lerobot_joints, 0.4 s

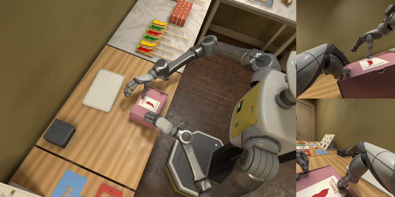R joints 46 44 -69 91 -19 5 110, 646 6 121, 4 71 -71, 74 46 49, 99, tips 10 -3 134, 25 112 135, 7 112 136, -11 113 131. L joints -2 23 -45 116 -63 -43 89, 527 85 96, 74 -23 -63, -66 -11 -74, 15, tips 16 -36 134, 25 -66 135, 7 -67 135, -12 -67 131. Torso joints 740. Base. Camera 469 557 1145, 9 -48 -87, -92 -37 11
{"right_j1.pos": 46.1, "right_j2.pos": 44.0, "right_j3.pos": -69.5, "right_j4.pos": 90.7, "right_j5.pos": -18.7, "right_j6.pos": 4.5, "right_j7.pos": 110.2, "right_grip.pos": 95, "right_thumb_x.pos": 9.9, "right_thumb_y.pos": -2.5, "right_thumb_z.pos": 133.9, "right_index_x.pos": 24.8, "right_index_y.pos": 112.2, "right_index_z.pos": 134.9, "right_middle_x.pos": 6.7, "right_middle_y.pos": 112.2, "right_middle_z.pos": 135.7, "right_ring_x.pos": -11.3, "right_ring_y.pos": 113.2, "right_ring_z.pos": 131.1, "left_j1.pos": -2.5, "left_j2.pos": 22.6, "left_j3.pos": -45.2, "left_j4.pos": 115.7, "left_j5.pos": -63.4, "left_j6.pos": -43.4, "left_j7.pos": 89.3, "left_grip.pos": 14, "left_thumb_x.pos": 16.2, "left_thumb_y.pos": -36.1, "left_thumb_z.pos": 134.0, "left_index_x.pos": 24.9, "left_index_y.pos": -66.3, "left_index_z.pos": 135.5, "left_middle_x.pos": 6.7, "left_middle_y.pos": -67.3, "left_middle_z.pos": 135.4, "left_ring_x.pos": -11.7, "left_ring_y.pos": -66.7, "left_ring_z.pos": 130.8, "t1.pos": 740.4, "forward.pos": 0.0, "left.pos": 0.0, "turn_left.pos": 0.0}

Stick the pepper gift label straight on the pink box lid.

{"right_j1.pos": 40.8, "right_j2.pos": 48.1, "right_j3.pos": -69.2, "right_j4.pos": 101.9, "right_j5.pos": -21.1, "right_j6.pos": -1.5, "right_j7.pos": 109.2, "right_grip.pos": 98, "right_thumb_x.pos": 9.3, "right_thumb_y.pos": -5.7, "right_thumb_z.pos": 133.3, "right_index_x.pos": 25.3, "right_index_y.pos": 112.5, "right_index_z.pos": 134.5, "right_middle_x.pos": 6.6, "right_middle_y.pos": 111.7, "right_middle_z.pos": 135.6, "right_ring_x.pos": -11.3, "right_ring_y.pos": 113.4, "right_ring_z.pos": 130.9, "left_j1.pos": -2.5, "left_j2.pos": 22.6, "left_j3.pos": -45.2, "left_j4.pos": 115.5, "left_j5.pos": -63.5, "left_j6.pos": -43.3, "left_j7.pos": 89.4, "left_grip.pos": 21, "left_thumb_x.pos": 15.2, "left_thumb_y.pos": -29.2, "left_thumb_z.pos": 135.0, "left_index_x.pos": 24.8, "left_index_y.pos": -65.8, "left_index_z.pos": 135.7, "left_middle_x.pos": 6.7, "left_middle_y.pos": -67.3, "left_middle_z.pos": 135.4, "left_ring_x.pos": -11.7, "left_ring_y.pos": -66.8, "left_ring_z.pos": 130.8, "t1.pos": 740.2, "forward.pos": 0.1, "left.pos": 0.0, "turn_left.pos": 0.0}
